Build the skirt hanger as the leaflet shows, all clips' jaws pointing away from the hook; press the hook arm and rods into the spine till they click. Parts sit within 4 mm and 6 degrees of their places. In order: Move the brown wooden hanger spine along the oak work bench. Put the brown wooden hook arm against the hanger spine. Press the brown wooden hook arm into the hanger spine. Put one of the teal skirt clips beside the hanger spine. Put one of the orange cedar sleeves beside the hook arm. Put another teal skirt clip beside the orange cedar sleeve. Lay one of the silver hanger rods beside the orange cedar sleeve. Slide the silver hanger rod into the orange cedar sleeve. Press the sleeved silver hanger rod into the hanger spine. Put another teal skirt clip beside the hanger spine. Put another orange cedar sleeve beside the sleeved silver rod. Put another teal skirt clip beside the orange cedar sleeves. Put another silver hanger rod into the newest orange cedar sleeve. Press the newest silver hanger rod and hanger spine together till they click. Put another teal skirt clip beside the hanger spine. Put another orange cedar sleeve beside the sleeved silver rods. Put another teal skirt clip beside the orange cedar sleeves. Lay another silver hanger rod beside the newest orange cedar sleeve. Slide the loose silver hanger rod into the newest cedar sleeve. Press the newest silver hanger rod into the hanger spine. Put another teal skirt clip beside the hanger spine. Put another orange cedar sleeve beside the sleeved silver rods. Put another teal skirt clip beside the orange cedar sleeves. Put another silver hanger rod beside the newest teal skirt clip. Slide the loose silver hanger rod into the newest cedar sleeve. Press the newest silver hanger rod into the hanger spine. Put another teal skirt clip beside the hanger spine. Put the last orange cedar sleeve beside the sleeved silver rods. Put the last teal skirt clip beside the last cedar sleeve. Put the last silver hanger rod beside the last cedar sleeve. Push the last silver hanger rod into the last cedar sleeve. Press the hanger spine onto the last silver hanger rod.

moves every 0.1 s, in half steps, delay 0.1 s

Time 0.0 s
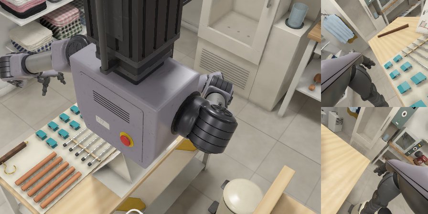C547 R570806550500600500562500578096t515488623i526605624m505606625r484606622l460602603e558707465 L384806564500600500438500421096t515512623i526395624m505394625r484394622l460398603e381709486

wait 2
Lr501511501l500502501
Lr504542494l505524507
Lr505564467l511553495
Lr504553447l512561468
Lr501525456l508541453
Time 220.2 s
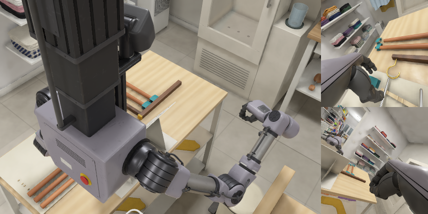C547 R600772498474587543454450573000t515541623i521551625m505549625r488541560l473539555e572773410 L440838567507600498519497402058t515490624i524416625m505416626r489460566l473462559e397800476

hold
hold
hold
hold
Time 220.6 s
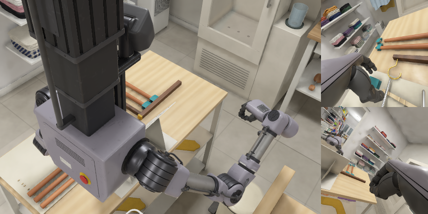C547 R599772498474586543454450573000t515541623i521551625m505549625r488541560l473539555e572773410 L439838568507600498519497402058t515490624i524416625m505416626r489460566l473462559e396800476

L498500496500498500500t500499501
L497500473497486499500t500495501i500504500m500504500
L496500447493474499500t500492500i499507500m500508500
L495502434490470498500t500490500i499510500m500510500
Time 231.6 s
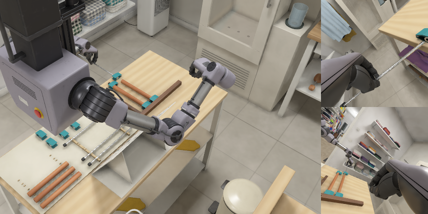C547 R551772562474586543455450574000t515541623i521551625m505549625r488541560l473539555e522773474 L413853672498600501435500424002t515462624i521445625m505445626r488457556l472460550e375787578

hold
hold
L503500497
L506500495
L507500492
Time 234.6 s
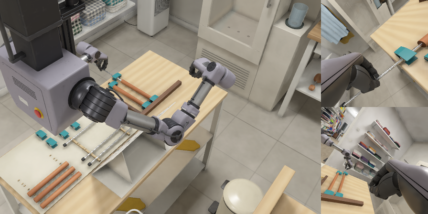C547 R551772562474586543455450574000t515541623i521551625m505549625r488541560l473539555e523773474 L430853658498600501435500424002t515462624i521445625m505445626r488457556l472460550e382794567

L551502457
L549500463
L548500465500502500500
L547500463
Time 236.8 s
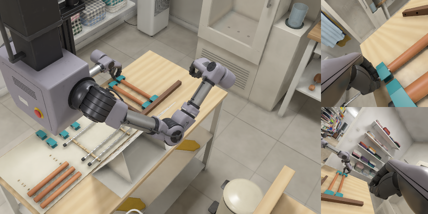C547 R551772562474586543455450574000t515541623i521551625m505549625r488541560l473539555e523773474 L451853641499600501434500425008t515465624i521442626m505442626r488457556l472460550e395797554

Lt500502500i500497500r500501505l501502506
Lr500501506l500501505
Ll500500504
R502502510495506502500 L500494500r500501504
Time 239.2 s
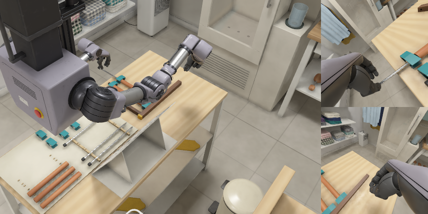C547 R545796596459591498539520590000t515541623i521551625m505549625r488541560l473539555e501761518 L432845655500600501436500423018t515470624i522436625m505436625r489460566l473462559e381796564

R441584476493508503500 L472500521
R444582477493508503500 L470500522500498500500
R444582477493508503500 L470502522
R444582477493508503500 L472502521
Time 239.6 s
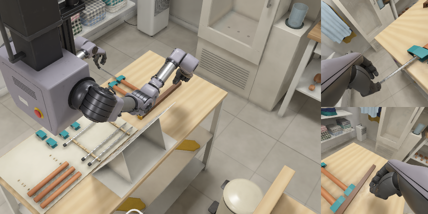C547 R533814590456590496544526586000t515541623i521551625m505549625r488541560l473539555e489776513 L426845659499600500437500422018t515470624i522436625m505436625r489460566l473462559e377794567

R448586477493508503500 L471500519
R460590483493506503500 L471500519499498498500
R475596489 L472500521
R489574496 L480500518
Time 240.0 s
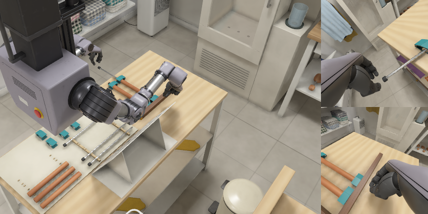C547 R521834585454588493549532581000t515541623i521551625m505549625r488541560l473539555e479784508 L419846664500600500438500422018t515470624i522436625m505436625r489460566l473462559e373792571

R497536499 L491500509
hold
hold
hold
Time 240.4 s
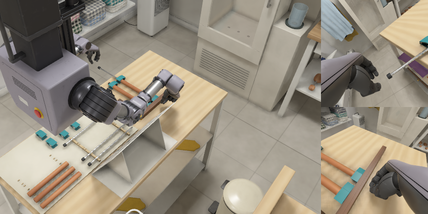C547 R520844585454588493549532581000t515541623i521551625m505549625r488541560l473539555e479785507 L417845666500600500438500421018t515470624i522436625m505436625r489460566l473462559e372791573

hold
R500510500 L499514498t500497500i500504500m500503500
R500522500 L501528497t500496500i500505500m500504500
R499526498 L501532497t500496500i499506500m500505500
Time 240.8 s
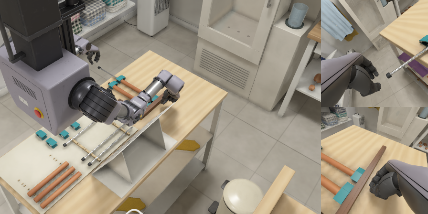C547 R520845585454588493549532581000t515541623i521551625m505549625r488541560l473539555e479785507 L416848666500600500438500421016t515469624i522438626m505438625r489460566l473462559e372791572

R500526500 L503530497501498502500t500496500i499506500m500505500
R498524501500502500500 L507522492t500496500i499506500m500505500
R498522501 L516514486500500500500t500496500i499506500m500505500
R495514502 L526506480t500496500i500505499m500505500
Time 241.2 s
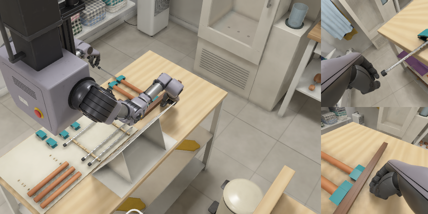C547 R520851585453588493549532581000t515541623i521551625m505549625r488541560l473539555e480784508 L418854664500600500439500421003t515463624i521446626m505445625r489460566l473462559e375792571

R494506505 L535500471t500496500m500505500
R494502507 L550500460t500496500i500502500
R495500504 L558498454i500500501m500501500
L562498452t501491497i500506498m500504498r500500499
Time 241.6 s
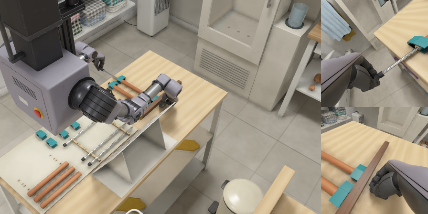C547 R518852586453588493549532581000t515541623i521551625m505549625r488541560l473539555e479784508 L427854657500600500439500421000t515460625i521448626m505449625r489460566l473462559e378794567

R498500501 L556500455t502479492i499512495m500510495r500500497l500500498
L542500466t504469484i499517491m500515491
L528500479t503476489i499514494m500511494r500500497l500500497
L518500487t502486494i499509496m500505497r500500497
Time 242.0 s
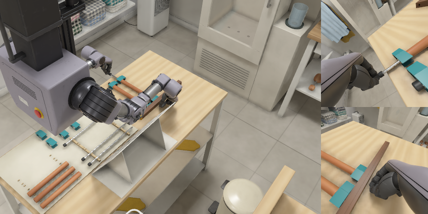C547 R518852586454588493549532581000t515541623i521551625m505549625r488541560l473539555e479784509 L438853649500600500439500421000t514456623i521449625m505452624r489460563l473462557e385797559

L515500489t501495498i500504499m500501500l500500498
L509500491t500500499i500502499m500499501r500500497l500500498
Lr500499497l500500498
Lt500499499i500502499m500499500r500499498l500499498
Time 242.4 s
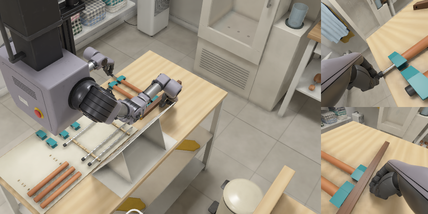C547 R518852586454588493549532581000t515541623i521551625m505549625r488541560l473539555e479784509 L440853647500600500439500421000t515458624i521448626m505451625r489460560l473462555e388797557

Lr500499500l500499499
Ll500499500
Lr500500501
Lr500500501l500500501
Lr500500501
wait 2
Lm500501500
hold
R502500499
Lt500497499
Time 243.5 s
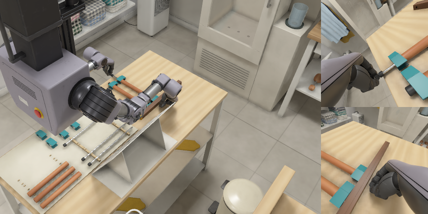C547 R518852586454588493549532581000t515541623i521551625m505549625r488541560l473539555e479784509 L440853647500600500439500421000t515459623i521448625m505451625r488459560l473462554e388797557

hold
hold
L513500490
L524500480
L526500480
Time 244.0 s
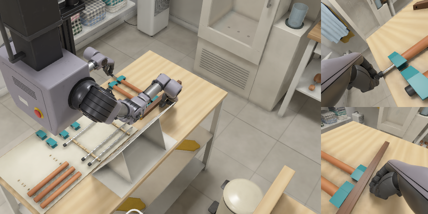C547 R518852586454588493549532581000t515541623i521551625m505549625r488541560l473539555e479784509 L441853646500600500439500421000t515459623i521448625m505451625r488459560l473462554e388797557

L519500485i500502499
L515500489
L513500490
L507500492
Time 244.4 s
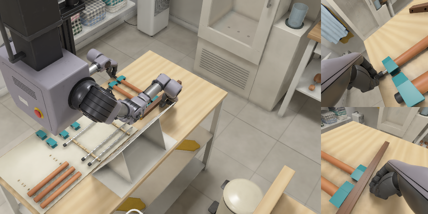C547 R518852586454588493549532581000t515541623i521551625m505549625r488541560l473539555e479784509 L446853643500600500439500421000t515459623i521448625m505451625r488459560l473462554e392798554

L505500496
hold
Li500503500
hold
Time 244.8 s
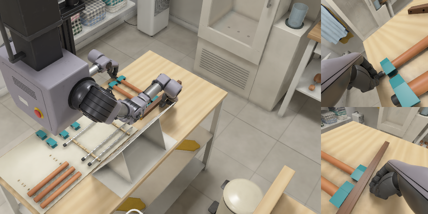C547 R518852586454588493549532581000t515541623i521551625m505549625r488541560l473539555e479784509 L447853642500600500439500421000t515459623i521448625m505451625r488459560l473462554e392798553

Li500503499
hold
hold
R492500506 L506500495
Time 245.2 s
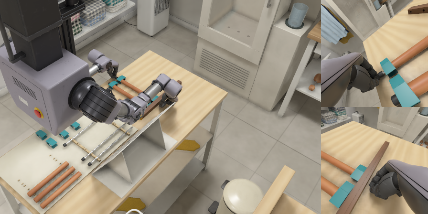C547 R518852586454588493549532581000t515541623i521551625m505549625r488541560l473539555e479784509 L447853642500600500439500421000t515459623i521449626m505451625r488459560l473462554e392798553

R485500511 L511500491
R482498514 L513500490
R484498514 L511502491
R479498516 L513502490
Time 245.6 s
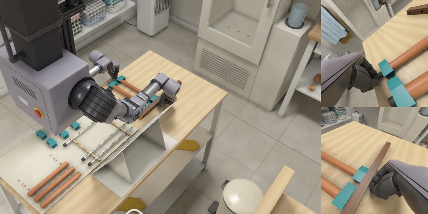C547 R517852588454589493550532581000t515540624i521550625m505549625r488541560l473539555e478783510 L449853641499600501439500421000t515459623i521449625m505451625r488459560l473462554e394798552

R474498520 L516502486
R472498521 L518502486
R472498521i500502501 L521502484
R472496521t501505499
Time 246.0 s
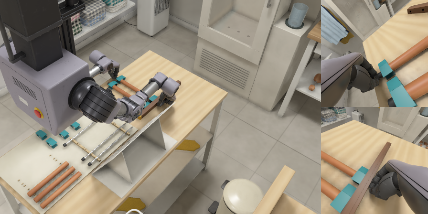C547 R516852588455589492550532580000t514538624i520547623m505548625r488541560l473539555e477783510 L448853641498600502439500421000t515459623i521449625m505451625r488459560l473462554e394798552

Rt501505499
Ri500504502
hold
R475496518t501505498i500505502 L519502485
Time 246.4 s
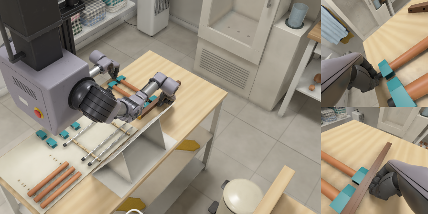C547 R516852588456589492550532581000t513537625i520545623m505548625r488541560l473539555e477783511 L448853641498600502439500421000t515459623i521449625m505451625r488459560l473462554e394798552

R483496512i501506502 L511502491
R495498502 L503502497
R503498497 L495502502
R510498493 L487500510
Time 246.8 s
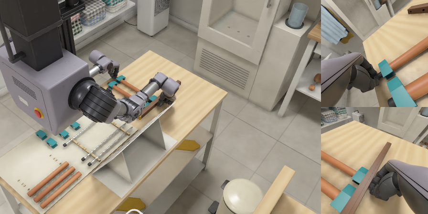C547 R516852588455589493549532581000t513538624i520548624m505548625r488541560l473539555e477783510 L448853641499600501439500421000t515459623i521449625m505451625r488459560l473462554e393798552

R517500488 L482500514i500502499
R516500486 L481500515
R509500491 L487500510
R503500497t500503500i500499500
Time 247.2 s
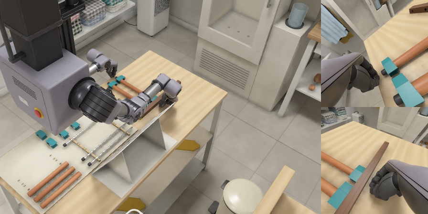C547 R518852586454588493549532581000t514539623i521551625m505549625r488541560l473539555e479784508 L445853644500600500439500421000t515459623i521448625m505451625r488459560l473462554e391798555

R502500499
R502500499t500504500
Rt500504499
hold
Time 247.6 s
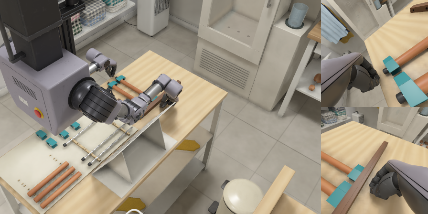C547 R519852586454588493549532581000t513540624i521551625m505549625r488541560l473539555e480784508 L444853644500600500439500421000t515459623i521448625m505451625r488459560l473462554e390798555

R500492500i500498499 L500498500t500498500i500502500
R505456496 L500482500t500506501i501494502m500492502r500500502l500500501
R508420494 L500466500t499521502i502482502m500477503r500501504l500501503
R515402500500498500500 L500458500t500528501i503468501m500472502r500501505l500501505
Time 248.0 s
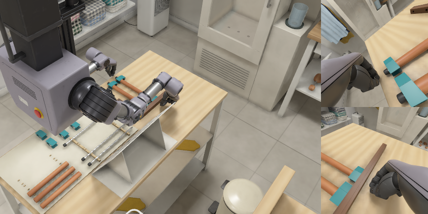C547 R520845585454588493549532581000t513540624i521550625m505549625r488541560l473539555e479785507 L444850644500600500439500421000t515461624i521446626m505447626r488459561l473462555e390798555

R521402508502496499500 L498458501t500526500i502477500m500474499r500501504
R535406515504494498500 L493460499500498500500i502485498
R547412521506492499500 L487462495500494500500i501495498
R554414522506492499500 L478470490500490500500
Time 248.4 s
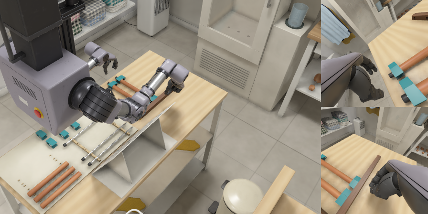C547 R527823588455589494547529584000t513540624i521550625m505549625r488541560l473539555e484781510 L443841643500600500440500420056t514489625i524418626m505418626r489460566l473463559e389798554

R556416523507492497500 L469480490500488500500m500499500
R556420523507492497500 L462492489500488500500t501500500
R556420523507492497500 L460496485500486500500
R556420523507492497500 L462500484500486500500
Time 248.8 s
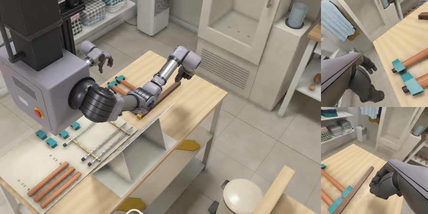C547 R540804593458590496542523588000t513540624i521550625m505549625r488541560l473539555e496768516 L435838641500600501449501414058t515490624i524416626m505417626r489460566l473462560e383801550

R556420521509490496500 L463502486500486500500
R555418515511488495500 L459500488501484502500
R549422507515486493500 L461500487501484502500
R535436491520480491500 L460500485500486500500
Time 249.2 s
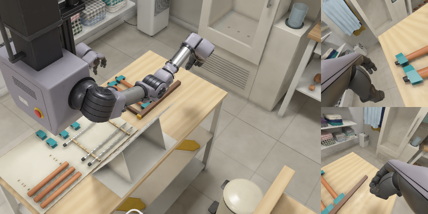C547 R550789597460592499535516592000t513540624i521550625m505549625r488541560l473539555e504757519 L427837638500600501457501410058t515490624i524416626m505417626r489460566l473462560e378802546

R520454476522476490500 L460500485500486500500
R507472466522476490500 L460502485500486500500
R503478463522476490500 L460502485500486500500
R499484459522476490500 L461500487500486500500
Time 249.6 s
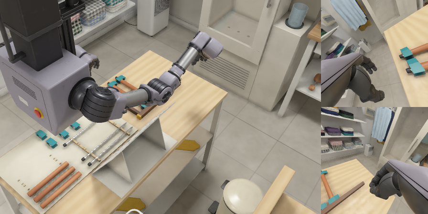C547 R555779592467594508519498598000t513540624i521550625m505549625r488541560l473539555e510757514 L419838634500600502468501405058t515490624i524416626m505417626r489460566l473462560e371804542

R496488458523474492500 L463500486501486502500
R495492454523474492500 L460500485501486502500
R495492454522476490500 L460500485500486500500
R493492455522474490500 L459500488500484500500
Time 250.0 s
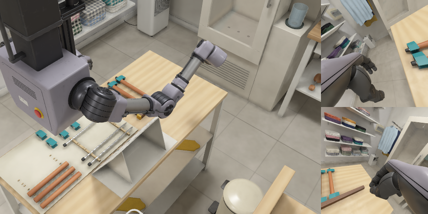C547 R554776582472594519499480598000t513540624i521550625m505549625r488541560l473539555e513766503 L410838631500600502478502402058t515490624i524416626m505417626r489460566l473462560e364804538

R491492456523474492500 L461500487500484500500
R495492454523474492500 L463500486501486502500
R494494452523474492500 L460500485501486502500
R493492455523476492500 L461502487500486500500
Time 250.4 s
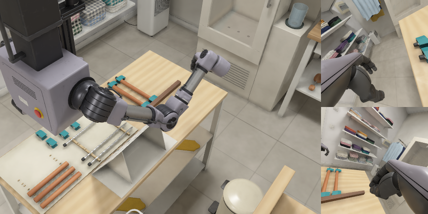C547 R553774573475592530478465591000t513540624i521550625m505549625r488541560l473539555e517772491 L401838628499600502489502401058t515490624i524416626m505417626r489460566l473462560e357804535

R494492457523476492500 L461500487500486500500
R494492457523474492500 L461500487500484500500
R495494459520476491500 L466500487500486500500
R497496475513486494500 L479500492501492502500
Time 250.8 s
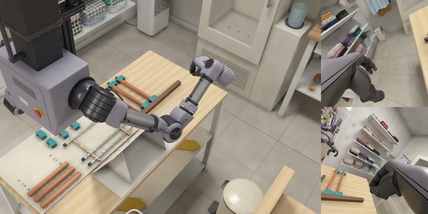C547 R551772564475588540459452578000t513540624i521550625m505549625r488541560l473539555e521773478 L393838625499600502501502400058t515490624i524416626m505417626r489460566l473462560e349802532

L492500497
hold
hold
B500499500
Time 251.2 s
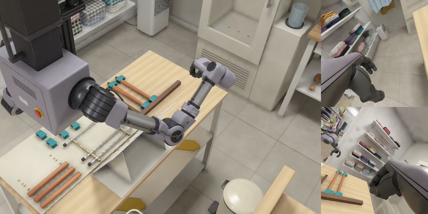C547 R551772562474587543455450574000t513540624i521550625m505549625r488541560l473539555e523773474 L391838624499600503503503400058t515490624i524416626m505417626r489460566l473462560e347802531

B501494502
B502485505
R504498498 B504474508
B506463511
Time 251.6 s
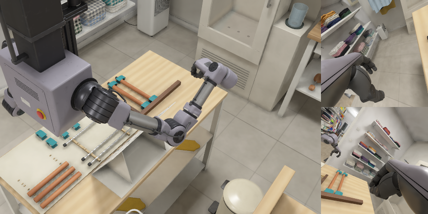C547 R555772561474587542454450574000t513540624i521550625m505549625r488541560l473539555e528773472 L394838621498600502505503400058t515490624i524416626m505417626r489460566l473462560e351802527

B508454514
B510447516
B511442518
B511437520
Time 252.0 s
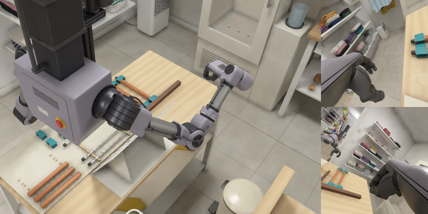C547 R569772557472587541451450572000t513540624i521550625m505549625r488541560l473539555e543773469 L406838611498600502509503400058t515490624i524416626m505417626r489460566l473462560e364802518

B511437520
B512435521
B511438520
B510443518
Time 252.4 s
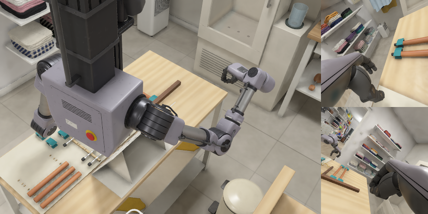C547 R593772553469587539446450568000t513540624i521550625m505549625r488541560l473539555e575773463 L426838595498600502516502401058t515490624i524416626m505417626r489460566l473462560e393802498

B509447516
B508453514
B507463512
B505473509
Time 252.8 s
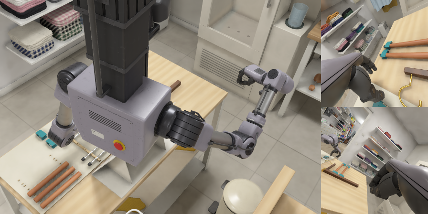C547 R607772551468587538443450566000t513540624i521550625m505549625r488541560l473539555e591773461 L439838587498600502520502402058t515490624i524416626m505417626r489460566l473462560e408802489

B503483506
hold
hold
hold
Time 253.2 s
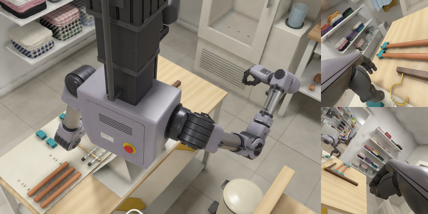C547 R611772552467587537443450565000t513540624i521550625m505549625r488541560l473539555e598773460 L442838584498600502521503402058t515490624i524416626m505417626r489460566l473462560e415802485

hold
hold
hold
hold
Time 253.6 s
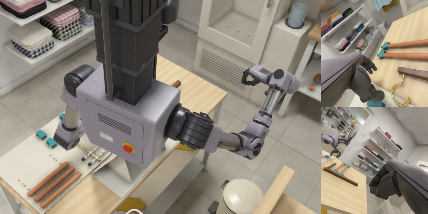C547 R611772552467587537443450565000t513540624i521550625m505549625r488541560l473539555e598773460 L442838584498600502521503402058t515490624i524416626m505417626r489460566l473462560e415802485

hold
hold
L459500477500484500500
L419500456502468500500
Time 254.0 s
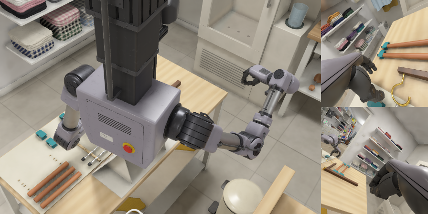C547 R611772552467587537443450565000t513540624i521550625m505549625r488541560l473539555e598773460 L441838584498600502523503403058t515490624i524416626m505417626r489460566l473462560e415802485

L400500446502462501500
L405500449502464500500
L409500450502464500500
L407500449500462502500
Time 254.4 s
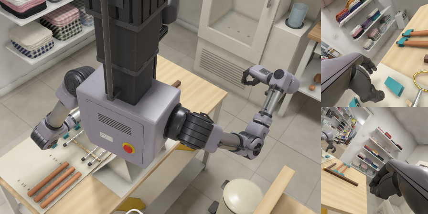C547 R611772552467587537443450565000t513540624i521550625m505549625r488541560l473539555e598773460 L420838572498600503549504413058t515490624i524416626m505417626r489460566l473462560e395792478

L405500447500462502500
L407502451500464500500
L412514454500466500500
L424522461502470500500
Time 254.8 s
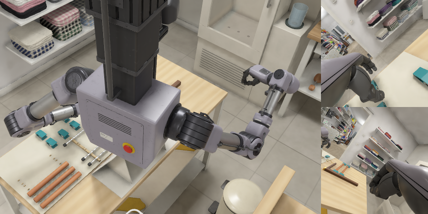C547 R610772551467587537443450565000t513540624i521550625m505549625r488541560l473539555e598773460 L400838561496600503571505430058t515490624i524416626m505417626r489460566l473462560e373773477

L457516476500482500500
hold
hold
hold
